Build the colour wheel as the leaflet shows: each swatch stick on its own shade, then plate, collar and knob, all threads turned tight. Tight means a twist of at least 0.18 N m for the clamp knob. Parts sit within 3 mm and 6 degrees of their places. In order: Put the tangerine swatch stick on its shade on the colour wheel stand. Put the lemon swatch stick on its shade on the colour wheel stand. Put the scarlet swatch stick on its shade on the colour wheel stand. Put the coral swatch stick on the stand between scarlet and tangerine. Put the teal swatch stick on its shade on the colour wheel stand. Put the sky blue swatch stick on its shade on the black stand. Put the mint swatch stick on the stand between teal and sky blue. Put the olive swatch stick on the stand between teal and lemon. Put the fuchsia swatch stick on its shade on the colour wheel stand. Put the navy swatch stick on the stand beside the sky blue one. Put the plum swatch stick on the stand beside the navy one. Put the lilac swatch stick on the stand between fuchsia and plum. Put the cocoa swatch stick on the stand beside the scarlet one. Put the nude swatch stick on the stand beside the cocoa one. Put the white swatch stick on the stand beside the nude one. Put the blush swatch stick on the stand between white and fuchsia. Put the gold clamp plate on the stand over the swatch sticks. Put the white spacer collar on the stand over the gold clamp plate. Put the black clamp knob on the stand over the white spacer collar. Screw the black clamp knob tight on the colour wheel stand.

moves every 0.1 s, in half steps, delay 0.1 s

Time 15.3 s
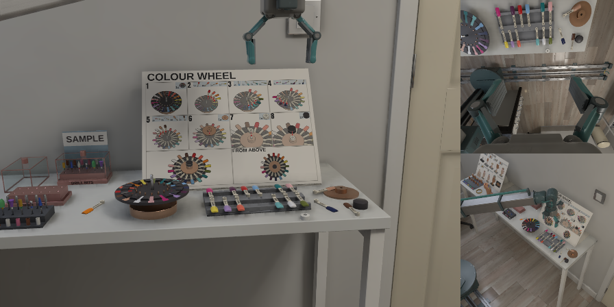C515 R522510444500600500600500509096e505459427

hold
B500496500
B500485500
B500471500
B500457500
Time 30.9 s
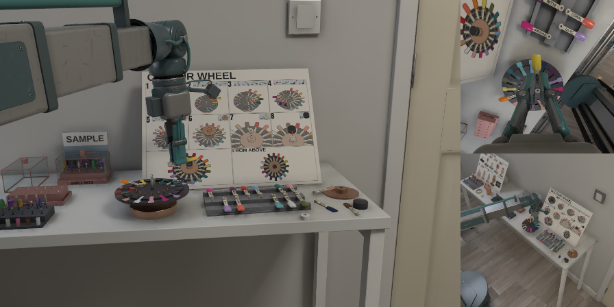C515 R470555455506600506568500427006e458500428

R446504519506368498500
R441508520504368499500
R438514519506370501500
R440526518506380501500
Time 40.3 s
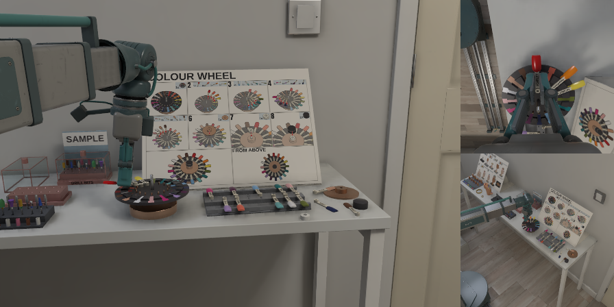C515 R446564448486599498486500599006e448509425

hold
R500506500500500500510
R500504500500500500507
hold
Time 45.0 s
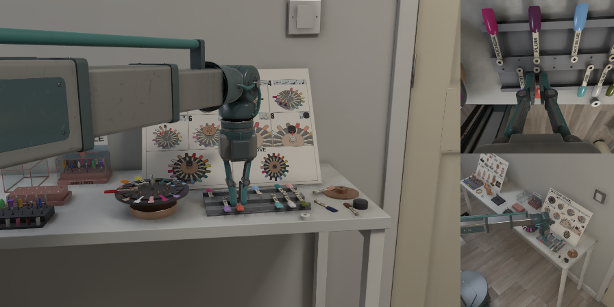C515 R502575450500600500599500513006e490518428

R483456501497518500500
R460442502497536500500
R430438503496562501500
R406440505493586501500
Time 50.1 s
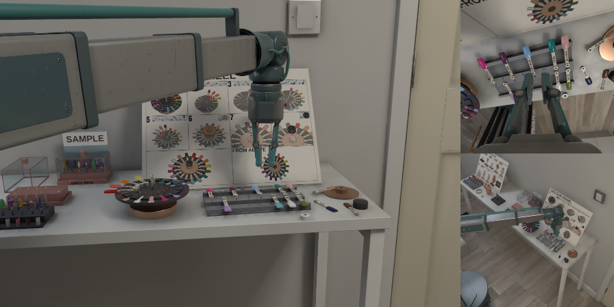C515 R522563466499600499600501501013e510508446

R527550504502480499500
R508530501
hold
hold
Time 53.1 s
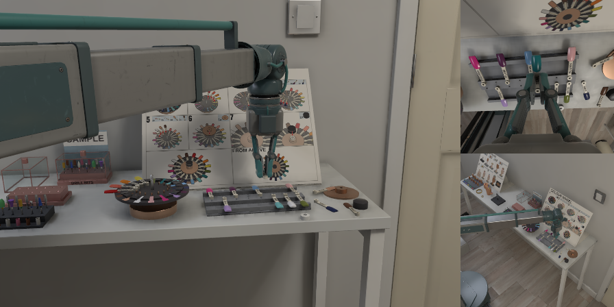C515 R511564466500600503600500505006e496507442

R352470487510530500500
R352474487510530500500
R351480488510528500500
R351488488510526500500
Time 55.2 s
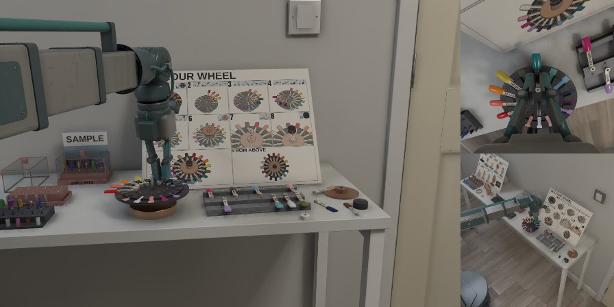C515 R462566462503599513597500475013e453510431

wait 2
R501490502
R506478501
R530462502500496500500
R558454502497490500500
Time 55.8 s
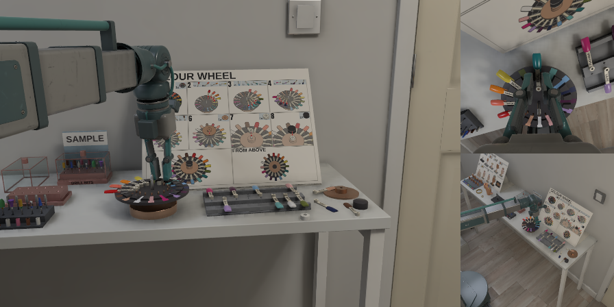C515 R462565462503599513597500475013e453509431

R598462506493482501500
R627478510491474502500
R643496510488468502500
R647506509488466502500
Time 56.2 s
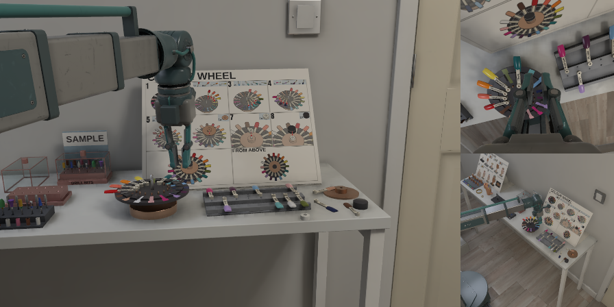C515 R478559463502599510599500486013e471504435

R647516509487466500500
R646526508487466500500
R630542507489472499500
R608552505492478499500
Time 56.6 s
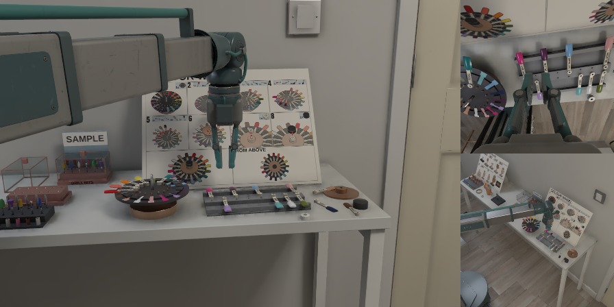C515 R502562465499600503600500505013e493507441

R569550503
R537544501
R513528500499496498500
hold
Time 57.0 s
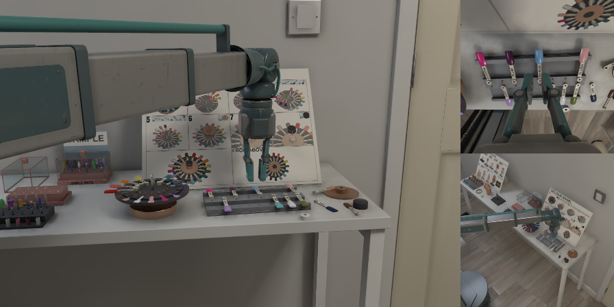C515 R513569465499600500599501513013e501513443

hold
hold
hold
R501512502
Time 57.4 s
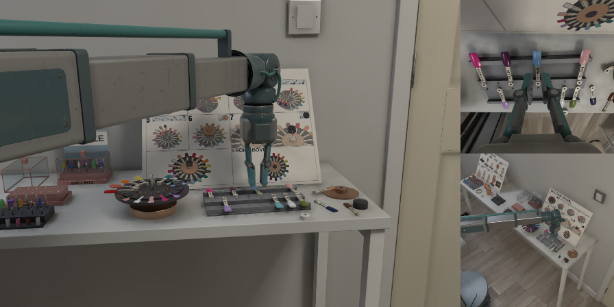C515 R513570465500600500599500514013e501514443

R501522502
R501528502
R500526500
R500518500
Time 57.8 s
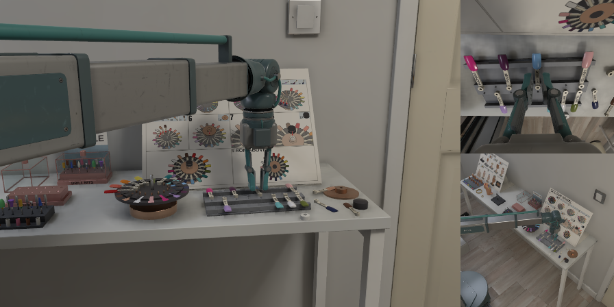C515 R514574465500600500599500514013e501516444

R500510500
hold
R500502500
R500502500500500500493
hold
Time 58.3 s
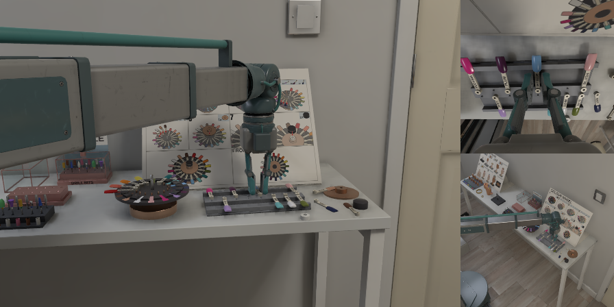C515 R514576465500600500599500514013e501518444

R500500500
hold
hold
hold
R500500500500500500497
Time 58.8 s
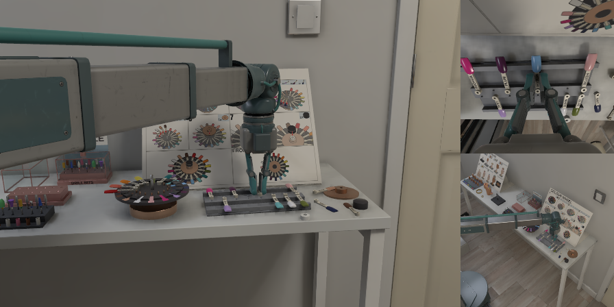C515 R514576465500600500599500514006e501518444

hold
hold
R500488500500502500500
R497474500500504500500
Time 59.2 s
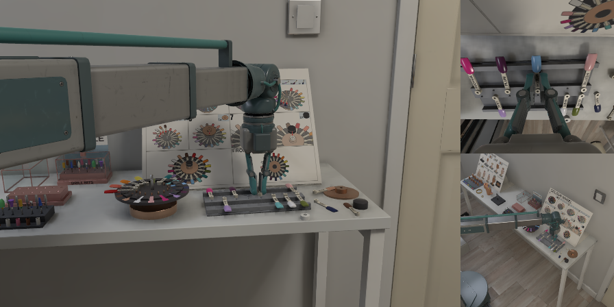C515 R514576465500600500599500514006e501518444

R479454496503516500500
R456438490504534499500
R422434484507560499500
R396440477509582498500
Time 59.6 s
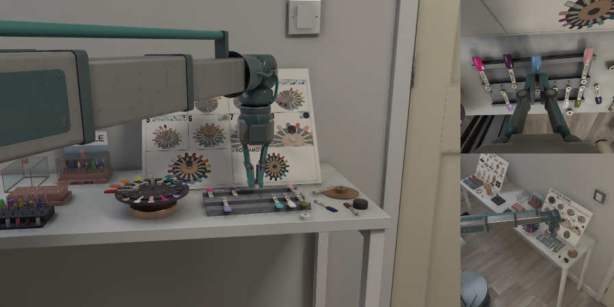C515 R509568464500600502600500502006e495510441

R384450476512594498500
R384462476510598497500
R382470475512600496500
R379478475511600494500
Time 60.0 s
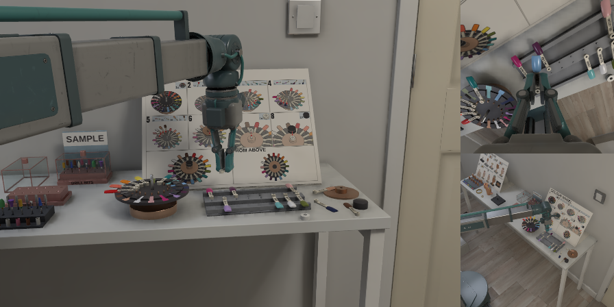C515 R493561461503600506591499459006e481505435

R384496476508586494500
R400516479506568495500
R433530485503544497500
R464534491502524499500
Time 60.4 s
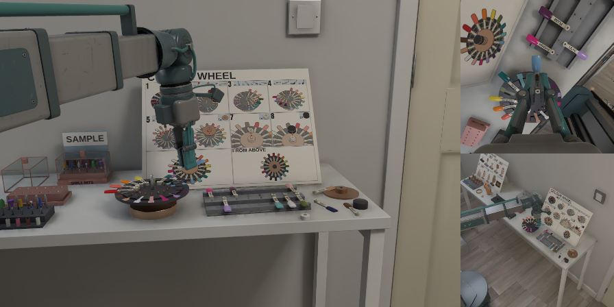C515 R475559457511599508560500420006e460504430

R485524497
R494514499500504500500
hold
R500502500
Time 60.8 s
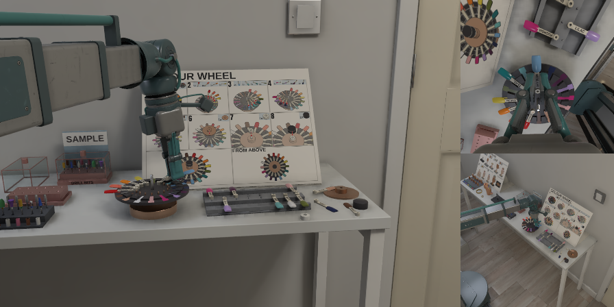C515 R470564456512599507551500414006e455508429

hold
hold
R502504499
R503510500
R501514502
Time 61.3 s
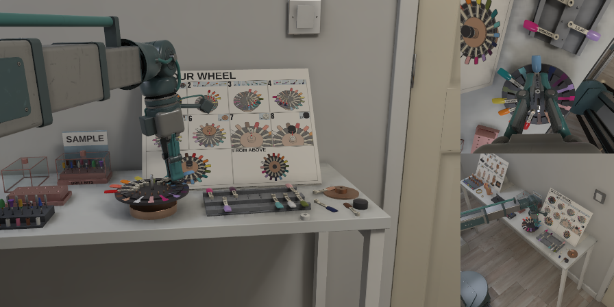C515 R470564456512599507551500414006e456509429

R500514500
R500510500
R500506500500500500507
R500502500
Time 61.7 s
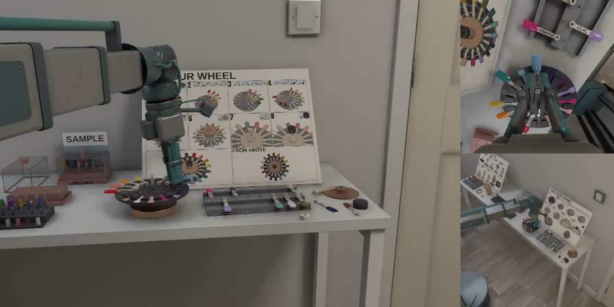C515 R470566456512599507551500414006e456510429

hold
hold
hold
hold
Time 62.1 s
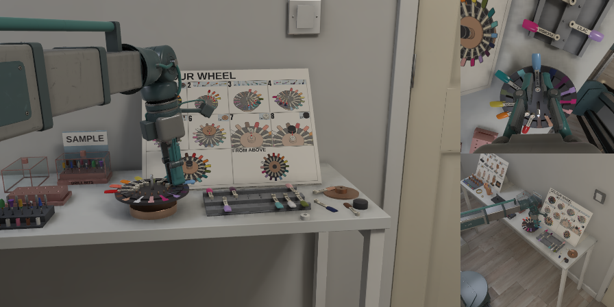C515 R470566456512599507551500414013e456510429

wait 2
R500490500
R503478500500504500500
R520464499500518500500
R543456496500538503500
R571462496498566504500
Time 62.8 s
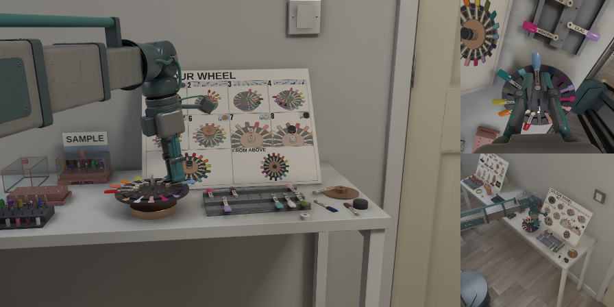C515 R472562456512599506546500411013e458506429

R593474494498588507500
R602490492499606508500
R602498492501614507500
R595504492501616507500
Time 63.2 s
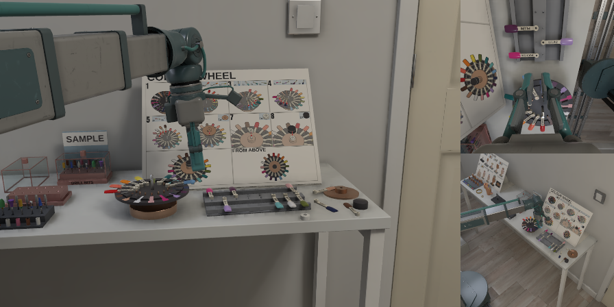C515 R486558455510600500499500400013e473503432

R590506493502614506500
R590510493504616507500
R595514492505616506500
R600520493505618506500
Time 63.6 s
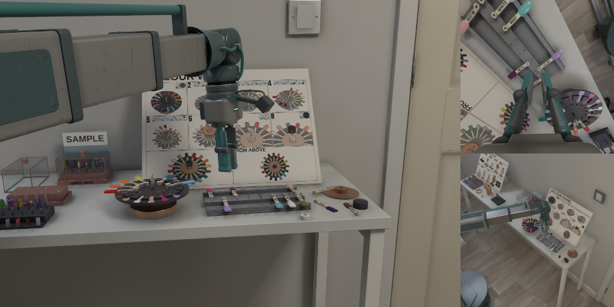C515 R499559454505600497445500416013e485504434

R603528493505612503500
R591538495505596503500
R576546495506576501500
R549546496503550500500
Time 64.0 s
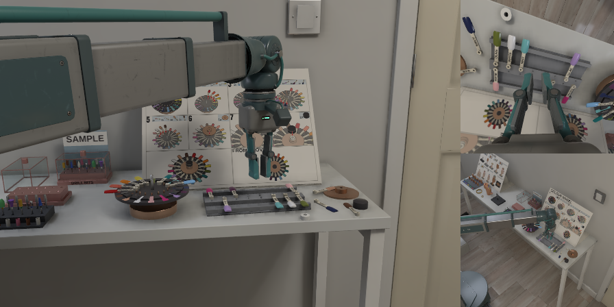C515 R517564453500600499405500470013e505509432

R524540498503528500500
R510524500
R503512500
hold
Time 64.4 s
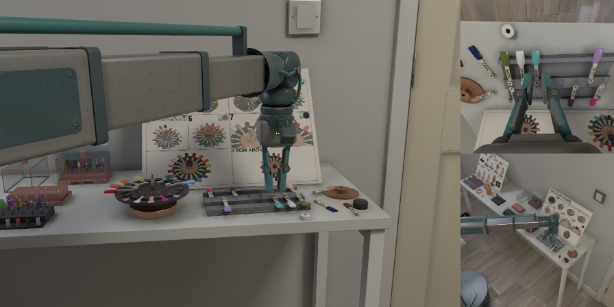C515 R522570452499600500401499487013e508513432

hold
hold
R500510500
R500520500
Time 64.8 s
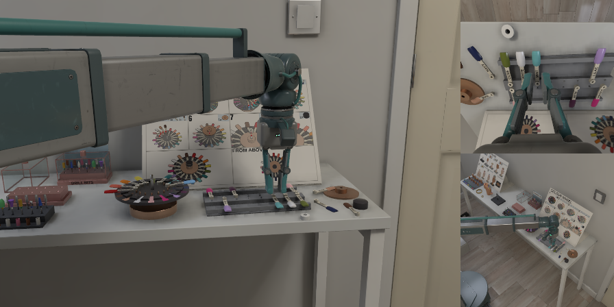C515 R522571452500600500401500487013e508514432

R500528500
R500526500
R500518500
R500510500
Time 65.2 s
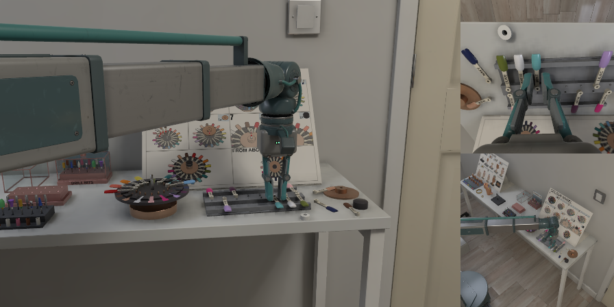C515 R522575452500600500401500487013e508517432

hold
hold
R500502500500500500493
hold
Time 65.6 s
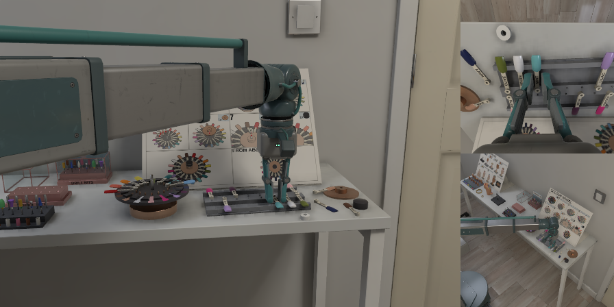C515 R522575452500600500401500487013e508518432

R500500500
hold
hold
R500500500500500500497
hold
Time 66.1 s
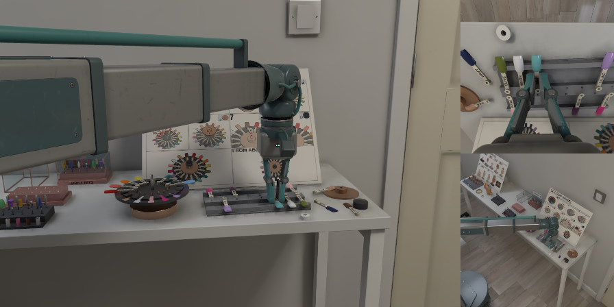C515 R522575452500600500401500487006e508518432

hold
R500486500
R496472501499494498500
R476454502499472498500
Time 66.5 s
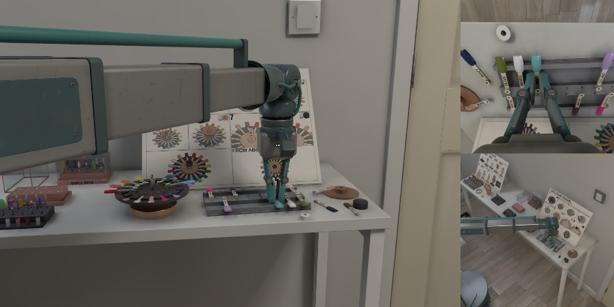C515 R522575452500600500401500487006e508516432

R451444506496446498500
R425444510496416498500
R408450511495392497500
R401460511493376495500
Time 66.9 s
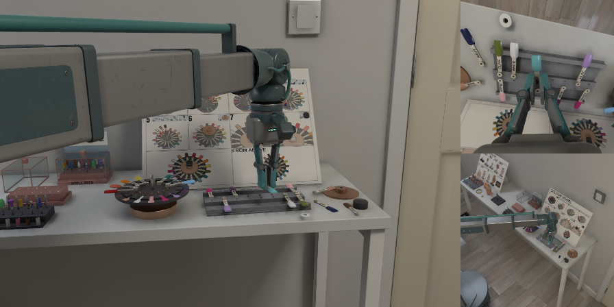C515 R514566454501600499410500456006e498509434

R402468510493370495500
R406474512495368494500
R409478512496370493500
R409482512499368493500
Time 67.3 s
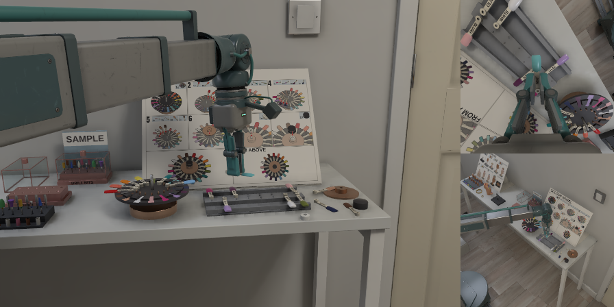C515 R500561455505600498454500411006e485506434

R406484512499368493500
R401488514499366493500
R393492515502368493500
R395504514503382495500
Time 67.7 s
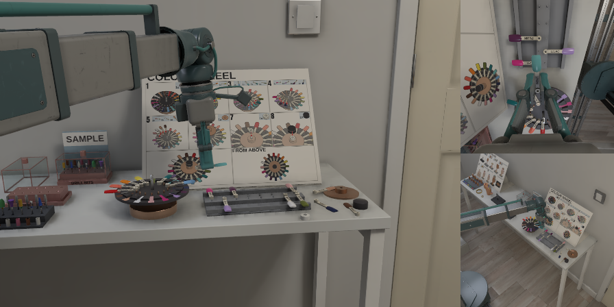C515 R484558457510599503526500403006e469503433

R404518512505404496500
R432530509503434497500
R461534506502462499500
R484526503
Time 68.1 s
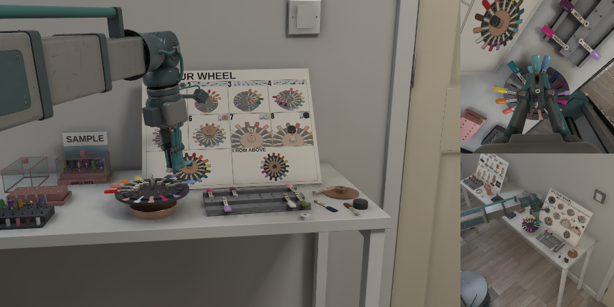C515 R468561460509599511577500436006e455507430

hold
hold
hold
hold
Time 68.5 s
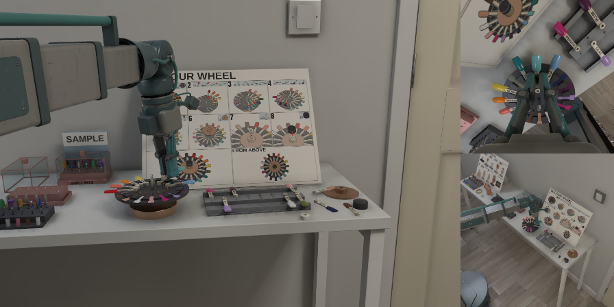C515 R467563460508599511580500440006e454508430

R500506500
R503512500
R503516500
R502516499
R500512500
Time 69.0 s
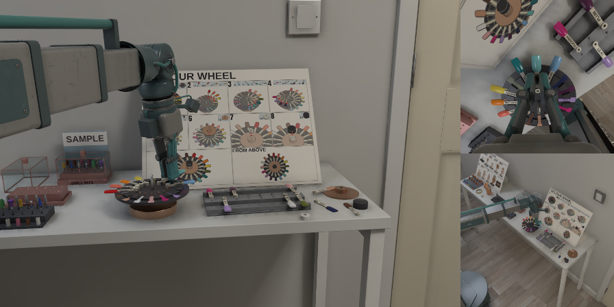C515 R467565460508599511580500440006e455509430

R500508500500498500507
hold
hold
hold
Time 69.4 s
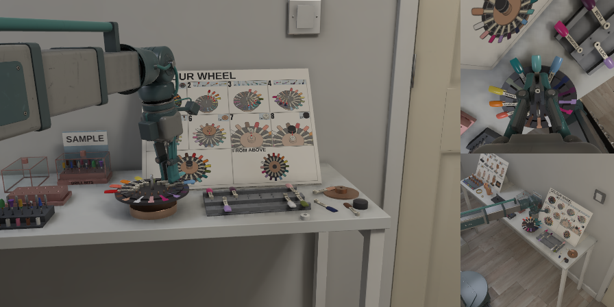C515 R467566460508599511580500440012e455510430

hold
hold
R500490500
R506476501
R532462497498492501500
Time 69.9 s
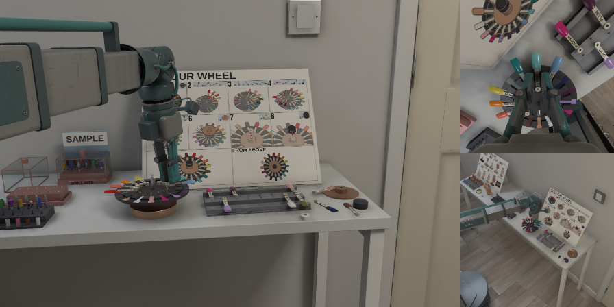C515 R467566460508599511580500440013e455509430

R565456494497484503500
R606464491495472504500
R635476491494460502500
R650492488493450504500
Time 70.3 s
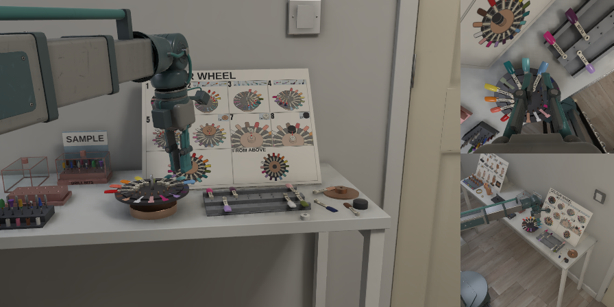C515 R475560459506599510584500446013e463505430

R653500488490444503500
R652508487490442503500
R653512488490442500500
R655520487490444500500
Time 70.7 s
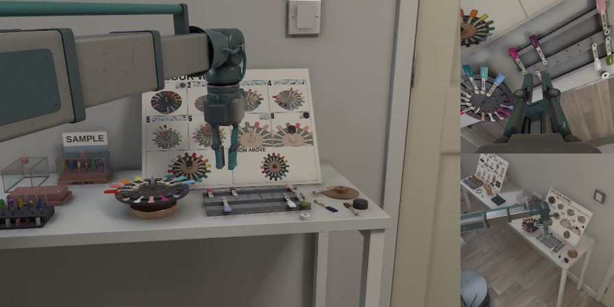C515 R503559457501600506597500477013e493504432

R655526487490446500500
R640536489492456499500
R616546490494466499500
R576548492496478498500
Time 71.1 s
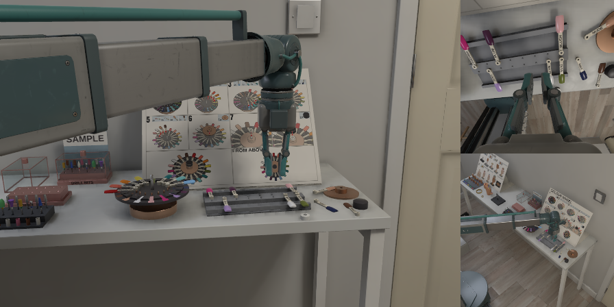C515 R527564455499600501600500506013e515508434

R542544494
R516528497
hold
hold
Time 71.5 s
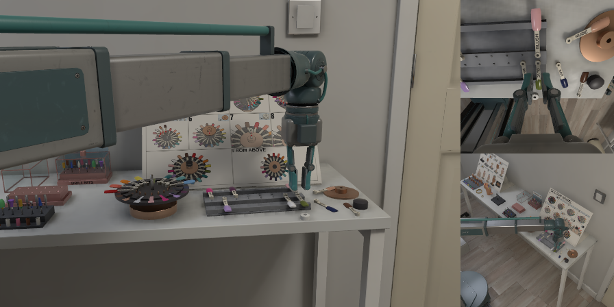C515 R534570454500600500599500513013e519513434

hold
hold
R500512503
R500522503
R501528502
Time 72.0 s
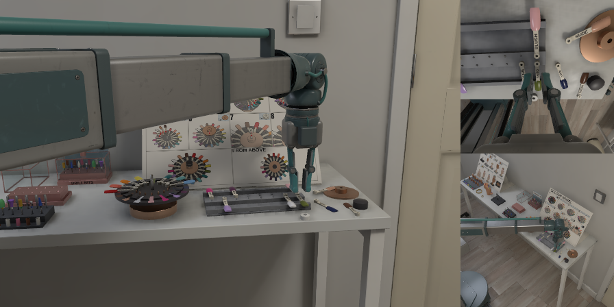C515 R534571454500600500599500513013e519515434

R500526500
R500518500
R500512500
hold
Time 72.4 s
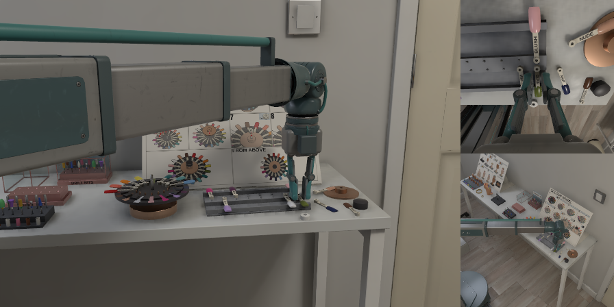C515 R535575454500600500599500513013e519518434

hold
R500500500500500500493
hold
hold
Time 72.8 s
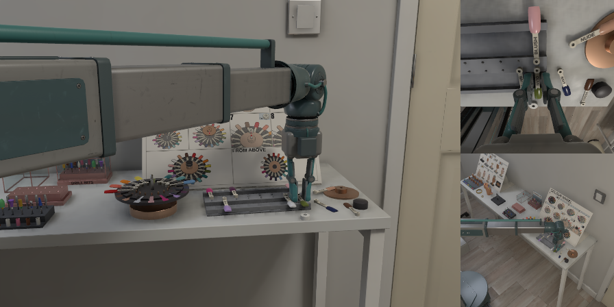C515 R535576454500600500599500513012e519518434

hold
hold
hold
R500500500500500500497
hold
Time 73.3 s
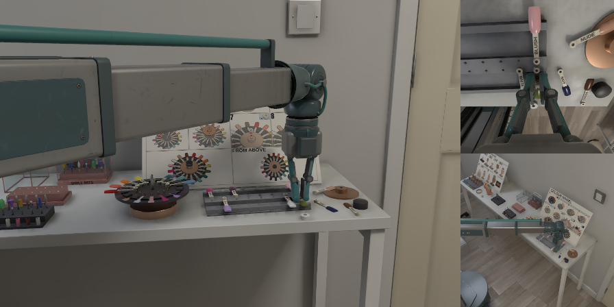C515 R535576454500600500599500513006e519518434

hold
R500488500
R497476500500504500500
R478460502500520500500
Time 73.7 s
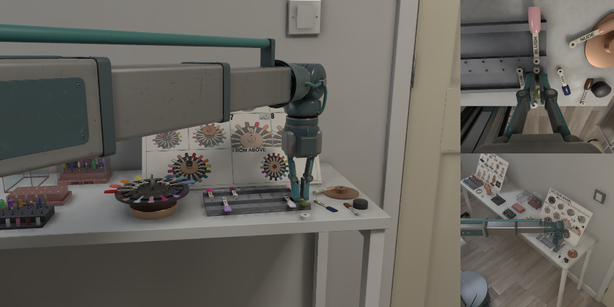C515 R535575454500600500599500513006e519518434

R454450504498540501500
R425450507497568500500
R404456509496592501500
R395464508494610502500
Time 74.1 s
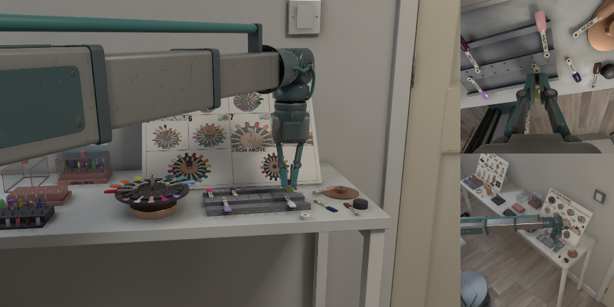C515 R527567455500600499599500488006e514512435

R395470508494620502500
R401478509495624504500
R404482509495624504500
R408484508497624505500
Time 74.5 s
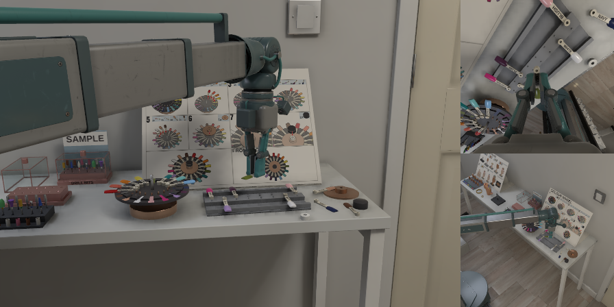C515 R510563457497600497570500429006e500507437

R411484508498624507500
R414486508499624506500
R414488508499622506500
R414488508499622506500
